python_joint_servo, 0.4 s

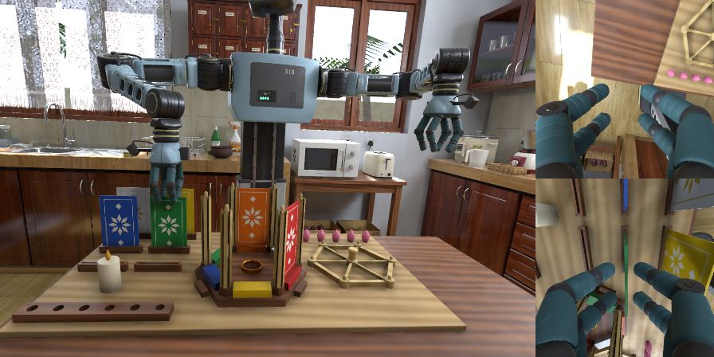R joints 69 82 -92 119 -105 71 50, 381 -342 162, 2 0 -100, -98 17 -2, 18, tips 19 -17 131, 19 17 131, -19 17 131, -19 -17 131. L joints 85 76 -81 105 -90 94 -61, 445 372 304, 0 0 -100, 0 -100 0, 32, tips 19 24 131, 19 -24 131, -19 -24 131, -19 24 131. Torso joints 818. Base. Camera 1060 -259 347, -95 24 -20, 23 97 4
right.servo_j([1.210, 1.424, -1.598, 2.074, -1.829, 1.245, 0.869])
right.gripper.move(0.018)
right.move_thumb(0.019, -0.017, 0.131)
right.move_index(0.019, 0.017, 0.131)
right.move_middle(-0.019, 0.017, 0.131)
right.move_ring(-0.019, -0.017, 0.131)
left.servo_j([1.481, 1.324, -1.412, 1.835, -1.574, 1.646, -1.061])
left.gripper.move(0.032)
left.move_thumb(0.019, 0.024, 0.131)
left.move_index(0.019, -0.024, 0.131)
left.move_middle(-0.019, -0.024, 0.131)
left.move_ring(-0.019, 0.024, 0.131)
torso.move(0.818)
base.move(0.000, 0.000, 0.000)

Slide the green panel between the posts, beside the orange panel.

right.servo_j([1.175, 1.403, -1.617, 2.051, -1.869, 1.199, 0.882])
right.move_thumb(0.019, -0.017, 0.130)
right.move_middle(-0.019, 0.018, 0.131)
left.move_index(0.019, -0.025, 0.131)
left.move_middle(-0.019, -0.025, 0.131)
